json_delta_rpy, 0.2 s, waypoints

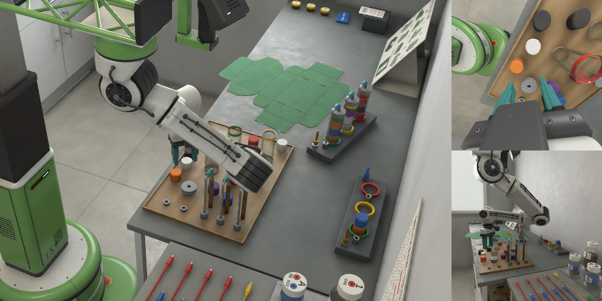R 357 258 914, 1 0 -100, 72 69 0, 52. Base. Camera 939 -976 2121, -26 71 -65, 92 38 6

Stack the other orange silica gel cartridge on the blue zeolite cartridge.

{"arm": {"position": {"x": -27.3, "y": -0.4, "z": -25.4}, "rotation": {"roll": 0.2, "pitch": 0.2, "yaw": 3.4}}, "base": {"forward": -0.1, "left": 0.0, "turn_left": 0.0}}
